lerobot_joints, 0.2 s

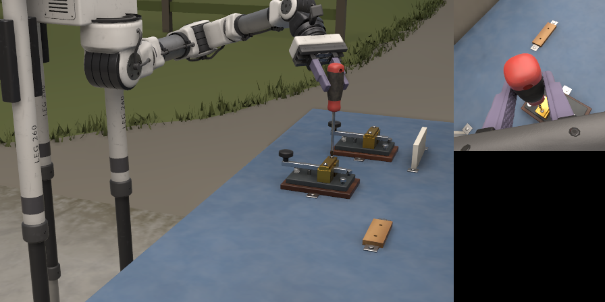R joints -95 90 72 118 67 56 18, 705 141 1071, 61 -51 -61, -64 -77 0, 33. Torso joints 611. Base. Camera 1183 -1183 1375, -46 83 -31, 87 49 0
{"j1.pos": -95.1, "j2.pos": 89.5, "j3.pos": 71.5, "j4.pos": 117.9, "j5.pos": 66.5, "j6.pos": 56.0, "j7.pos": 18.3, "grip.pos": 30, "t1.pos": 610.9, "forward.pos": 0.0, "left.pos": 0.0, "turn_left.pos": 0.0}

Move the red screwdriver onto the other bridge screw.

{"j1.pos": -91.7, "j2.pos": 86.2, "j3.pos": 70.4, "j4.pos": 112.5, "j5.pos": 61.0, "j6.pos": 63.0, "j7.pos": 30.2, "grip.pos": 1, "t1.pos": 610.6, "forward.pos": 0.0, "left.pos": 0.0, "turn_left.pos": 0.0}
